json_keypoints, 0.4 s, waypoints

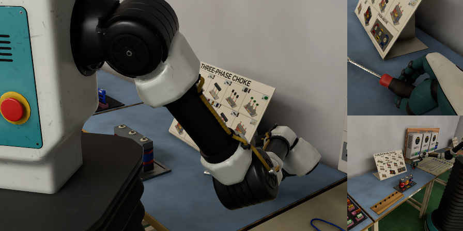R 533 -356 32, 16 46 -87, 99 -7 14, 21, tips 15 25 123, 24 64 125, 6 58 125, -10 44 55, -22 42 50. Base. Camera -623 -383 663, 91 21 -35, 22 -97 -1
{"arm": {"points": [514.7, -411.6, 137.1, 513.2, -354.9, 29.4, 553.7, -357.7, 35.2], "thumb": [15.3, 25.0, 123.5], "index": [23.7, 63.8, 124.8], "middle": [6.4, 58.1, 124.8], "ring": [-10.1, 44.1, 55.4], "little": [-22.0, 41.7, 50.4]}, "base": [0.0, 0.0, 0.000]}

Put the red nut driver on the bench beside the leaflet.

{"arm": {"points": [514.0, -411.5, 120.8, 520.3, -355.1, 14.2, 546.0, -357.1, 17.9], "thumb": [14.3, 49.4, 115.4], "index": [20.7, 48.5, 118.9], "middle": [6.1, 52.2, 121.9], "ring": [-10.1, 43.7, 55.6], "little": [-21.4, 41.4, 50.7]}}
